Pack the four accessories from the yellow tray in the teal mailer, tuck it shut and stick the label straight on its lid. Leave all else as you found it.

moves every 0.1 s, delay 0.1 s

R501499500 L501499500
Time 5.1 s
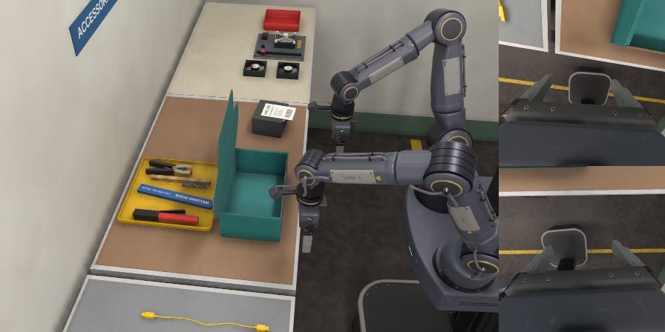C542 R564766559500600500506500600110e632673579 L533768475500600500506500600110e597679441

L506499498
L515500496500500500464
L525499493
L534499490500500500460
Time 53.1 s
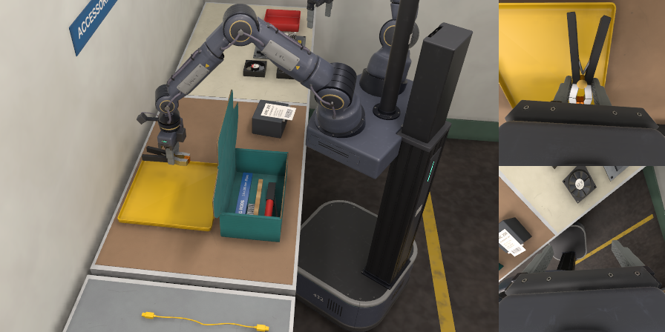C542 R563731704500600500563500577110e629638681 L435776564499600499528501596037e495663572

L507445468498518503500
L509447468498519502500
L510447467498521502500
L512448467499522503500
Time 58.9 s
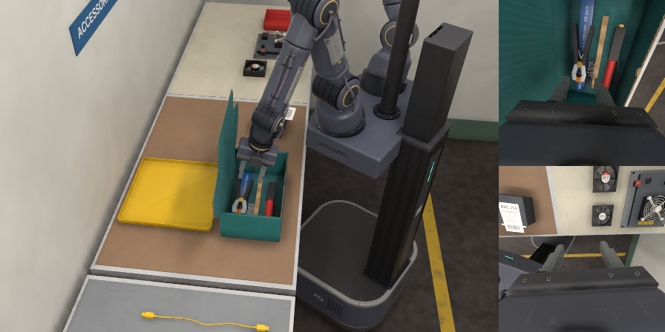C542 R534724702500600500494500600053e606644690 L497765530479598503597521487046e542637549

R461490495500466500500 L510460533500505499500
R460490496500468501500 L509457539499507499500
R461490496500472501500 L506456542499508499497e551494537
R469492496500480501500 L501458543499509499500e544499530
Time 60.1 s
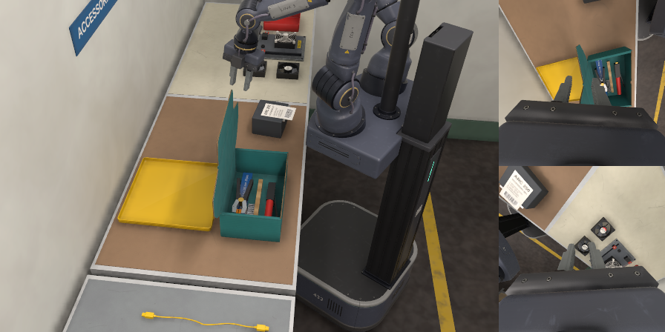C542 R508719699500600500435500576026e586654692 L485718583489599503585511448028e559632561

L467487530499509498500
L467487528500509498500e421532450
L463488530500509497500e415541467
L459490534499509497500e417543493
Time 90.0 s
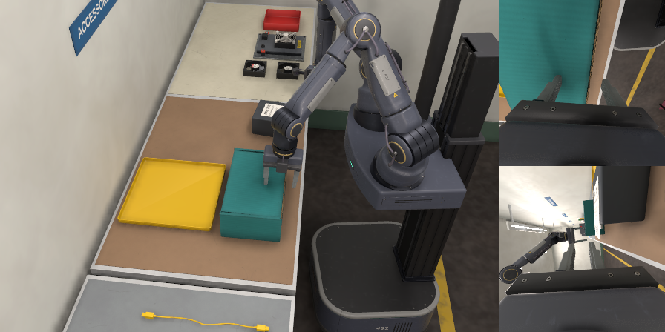C542 R543772642453500412500600500025e568694692 L519777532495600500599505487074e571670568

R501499497
R500499497
hold
hold
R501508498 L501491499
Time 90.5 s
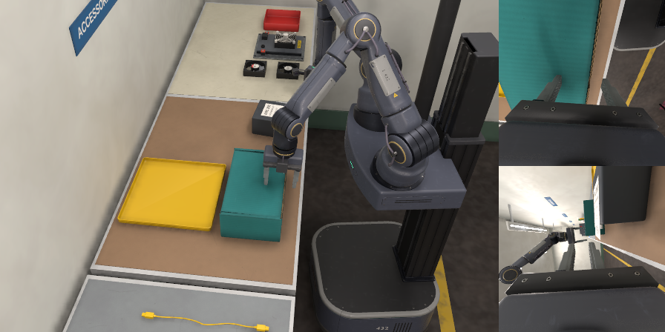C542 R543772641453500412500600500025e568694692 L519777532495600500599505487074e571670568

R500517497 L500479500500498498494
R498521493 L493472506500486499500
R496520489 L486474511500473499487
R493514485 L480480515501464499500
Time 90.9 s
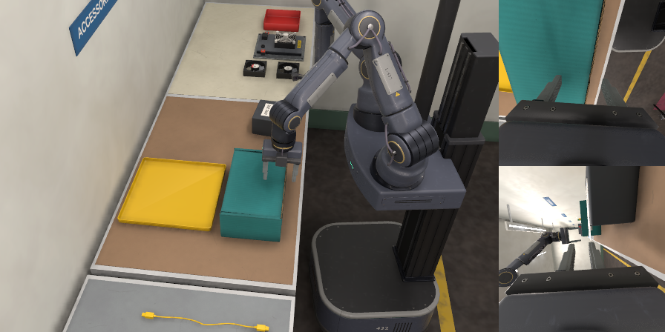C542 R542780639453500412500600500025e565703694 L517769534496600500600504501074e575671572

R492505482 L478486516501461499480
R492500481 L478488517501459499500
R494499485 L478489517501459500478
R497499491 L477489517501459500500
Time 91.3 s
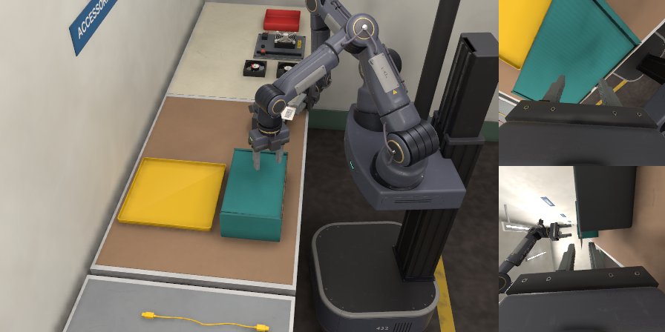C542 R538782632453500412500600500025e561705693 L507762541498600499582502557048e572681581

L478489516501460499494
L479489516501461499500
L481490515501464500497
L486493511501472500500
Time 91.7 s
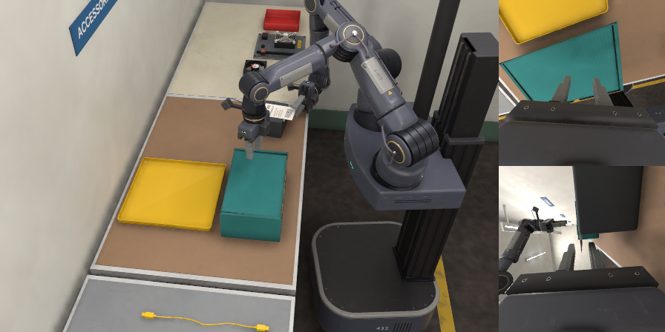C542 R537782631453500412500600500025e561705693 L497758549500600499537501593038e566689584

R501499500500500500475 L490495507500480500500
L495497503500490500500
hold
hold
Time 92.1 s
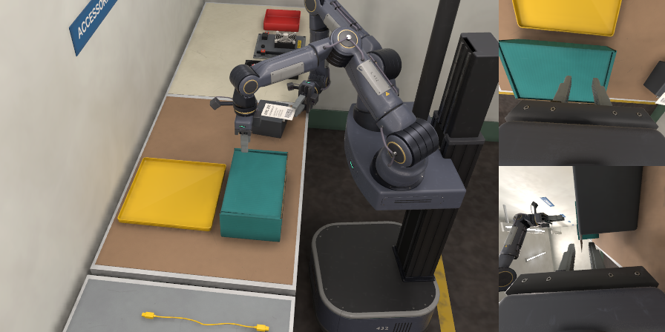C542 R537782631453500412500600500025e561705693 L493756552500600499513501599038e564691584

hold
hold
hold
hold
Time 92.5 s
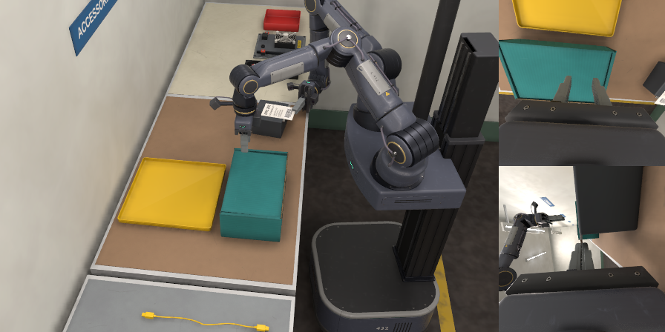C542 R537782631453499412500600500000e561705693 L493756552500600500514500599038e564691584

hold
hold
L501499498
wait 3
R506490497
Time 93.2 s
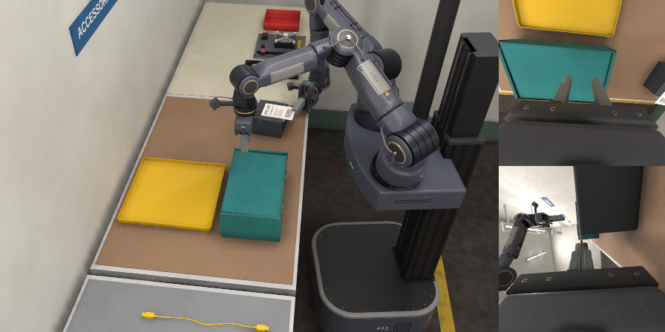C542 R537782631453499412500600499000e561705693 L493756551500600500514500599038e564691584

R511480496
R516473495
R515473494
R511475490500499500500e507476490
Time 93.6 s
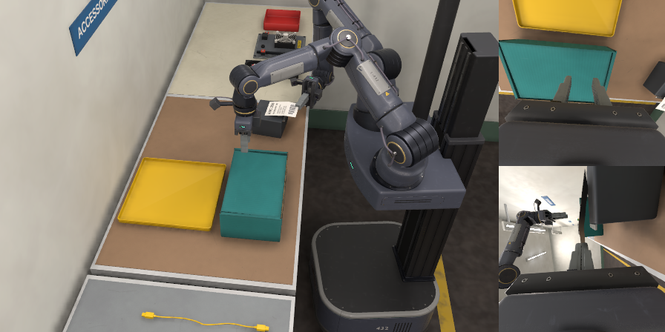C542 R542774630453500412500600500000e566695691 L494756551500600500514500599038e564691584

R505479484
R497481472500499500500
R490483461500498500500
R486486455500497500500
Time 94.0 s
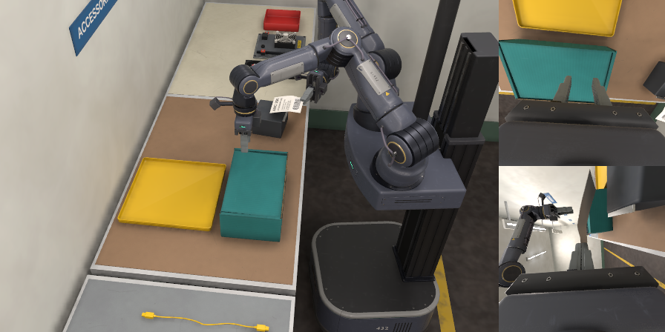C542 R542765620454500411501600500000e565687685 L493756551500600500514500599038e564691584

R484488454501497500500
R484490453501497499500
R484492452500497499500
R484496454500497500500
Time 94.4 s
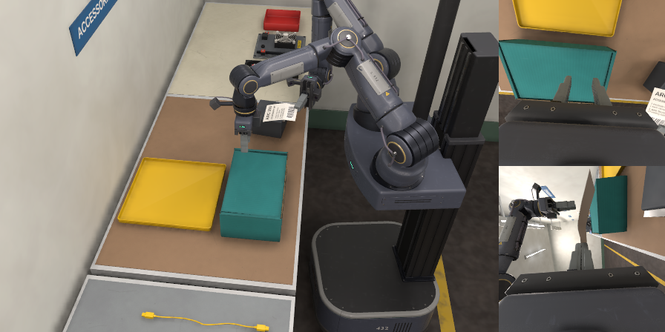C542 R535760600458501409501600501000e558685677 L493756551500600500514500599038e564691584

R484499453500497500500
R484502453500497500500
R484506453500498501500e469514472
R484507453500498501500e471516470
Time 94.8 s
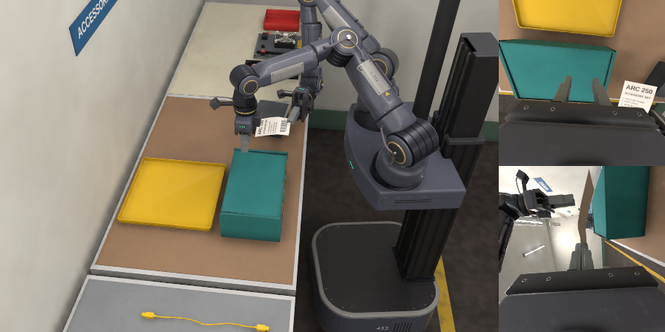C542 R527760580463501407501600500000e546690666 L493756551500600500514500599038e565691584

R483506453500498501500
R483505454500498501500
R483504457
R486504465500499500500
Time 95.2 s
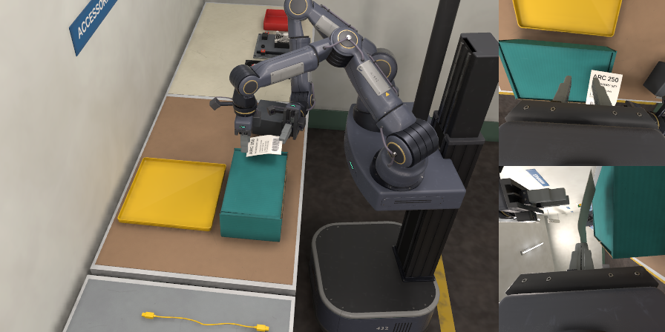C542 R520763560466500406500600500000e536696654 L493756551500600500514500599038e565691584

R491505476
R495503488
R499501496
hold
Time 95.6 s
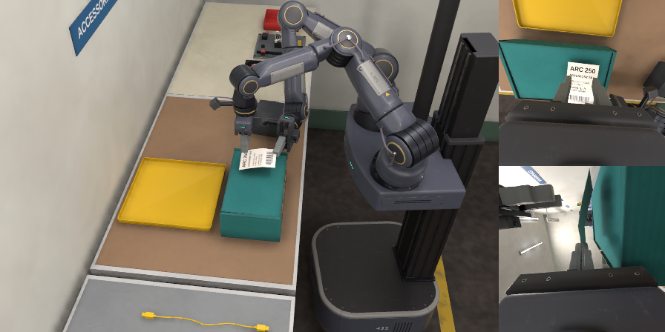C542 R516765551467500406500600500000e533699649 L493756551500600500514500599038e565691584

hold
hold
hold
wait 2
R501506500 L502510499
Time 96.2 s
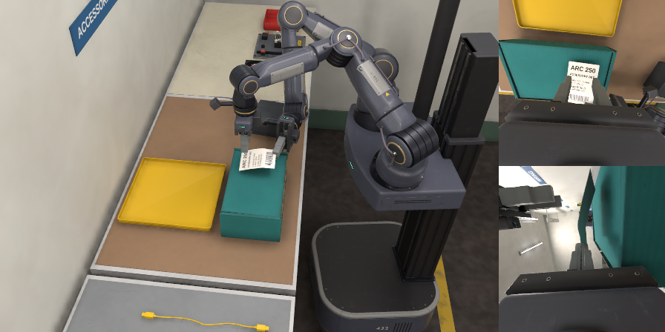C542 R516765551467500406500600500000e533699649 L493756551500600500514500599038e565691584

R501512500 L502521499
R501515500 L501530499
R501513500 L501533499
R501507499 L501531499
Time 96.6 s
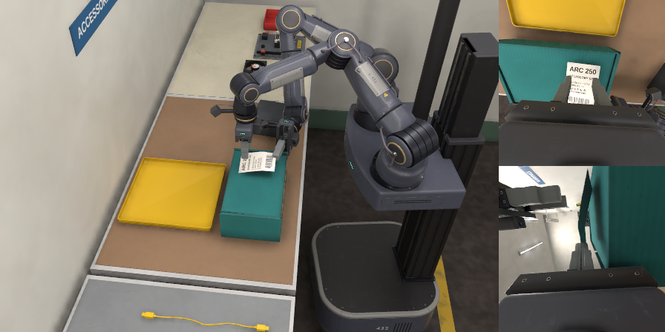C542 R516770552467500406500600500000e531704648 L494766551500600500514500599038e563695586

L501525499
L502518499
R501500500500500500511 L501512499
R501499500 L501506500
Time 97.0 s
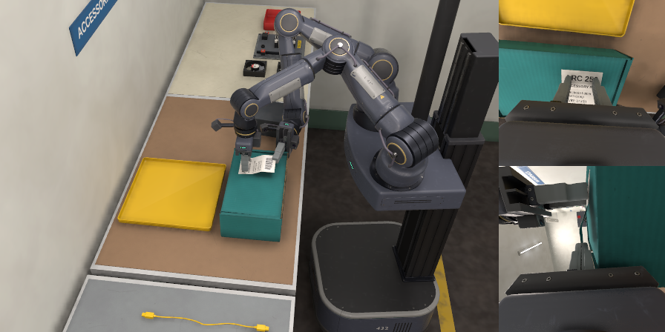C542 R516771552467500406500600500000e530705648 L494776551500600500514500599038e561699587

R501498500
R500497500
R499497500
hold
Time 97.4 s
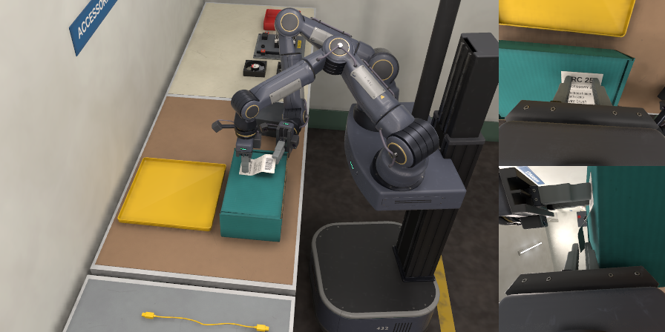C542 R516770552467500406500600500011e531704648 L494776551500600500514500599038e561699587

hold
hold
R509498506 L501504500
R517497513500500500507 L501503500
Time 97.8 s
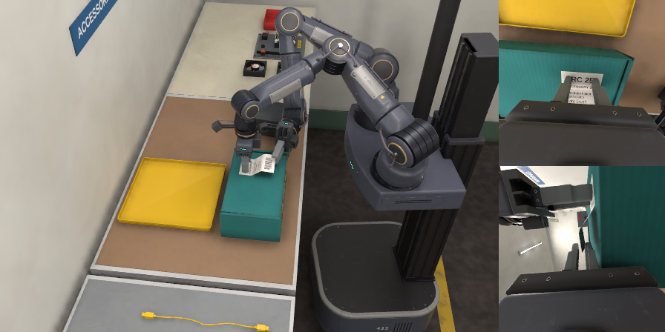C542 R516770552467500406500600500011e531704649 L494776551500600500514500599038e561699587

R522493519
R523488522500500500529
R519479526
R513472527500500500524
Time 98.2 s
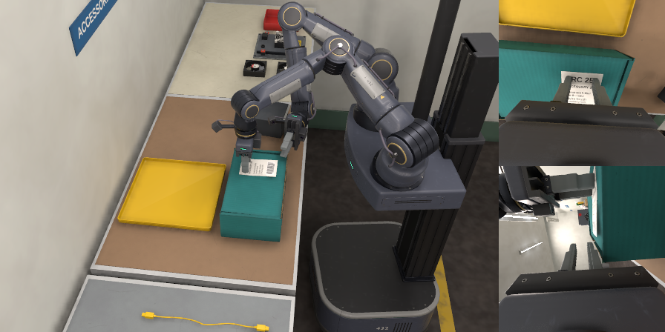C542 R525766561466500406501600500034e536697656 L494776551500600500514500599038e561699587

R509475521
R506483514 L501502500
R503491507 L501498500
L504494500
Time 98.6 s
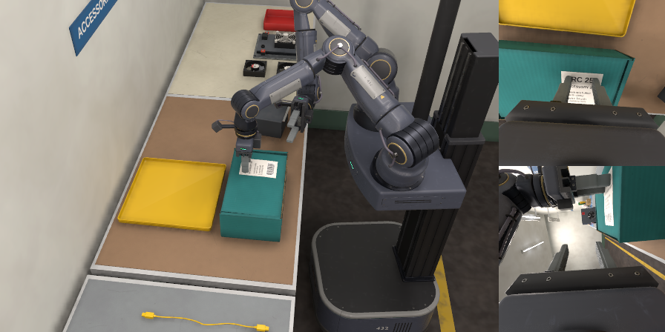C542 R529757570466501406501600500050e545687661 L494776551500600500514500599038e561699587

L517492498
L529494496
L524501496
L512508497
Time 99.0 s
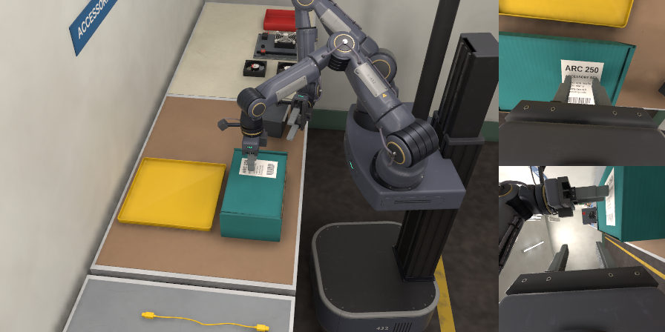C542 R529757570466500406501600500050e545687662 L502774550500600500514500599038e567695589

L504509499
L502506500
hold
hold
